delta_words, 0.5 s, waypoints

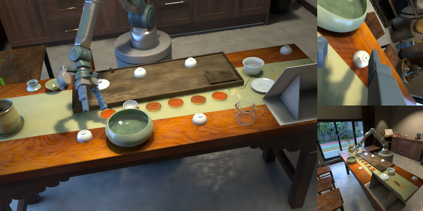R -358 890 1149, 14 61 -78, -69 -50 -51, 78. Base. Camera 977, -4 61 79, 100 6 0

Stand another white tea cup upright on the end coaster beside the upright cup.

R left 43 down 1 near 31 tipnear 2 cw 23 tipright 23 B500500500
